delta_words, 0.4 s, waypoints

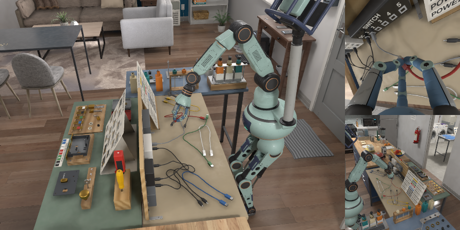R 0 964 1362, -41 86 -30, 65 51 57, 6, tips 0 -5 145, 10 5 147, -15 7 146. Base. Camera 1965, -1 57 82, 100 2 0

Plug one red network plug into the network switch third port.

R left 40 down 22 near 39 tipnear 2 cw 18 tipleft 14 close 6t500503499i481496489m517495492
